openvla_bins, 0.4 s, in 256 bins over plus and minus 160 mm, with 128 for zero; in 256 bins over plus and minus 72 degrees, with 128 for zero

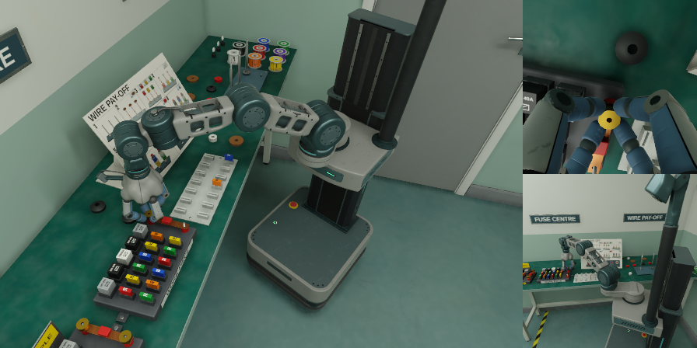R -313 109 1015, -5 71 70, 72 -46 52, 20, tips 0 -20 156, 19 0 157, 0 19 157, -20 0 157. Base. Camera 869, 5 -71 -70

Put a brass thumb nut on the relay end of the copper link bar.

129 124 123 131 85 86 42 128 122 130 136 128 130 128 136 131 121 128 131 128 128 128
